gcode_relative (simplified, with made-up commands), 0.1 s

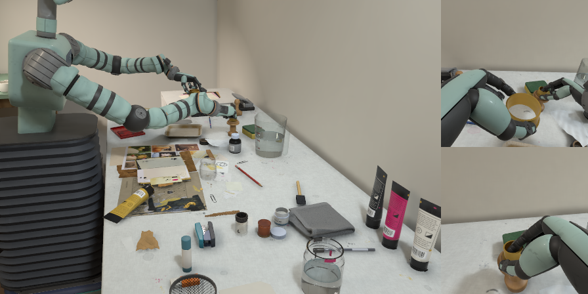R 730 1 82, 33 69 -64, 92 -38 6, 5, tips 13 26 105, 13 51 105, 5 36 62. L 601 107 174, 19 -74 -64, -97 -25 0, 28, tips 14 -12 104, 14 -66 105, 5 -37 53. Base. Camera 293 -1496 575, 24 90 -37, 97 -26 0

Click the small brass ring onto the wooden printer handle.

T1 G91 G1 X0.0 Y-0.5 Z0.7 A0.0 B0.0 C0.0 S6.4
T2 G91 G1 X0.0 Y0.0 Z0.0 A0.0 B0.0 C0.0 S12.6
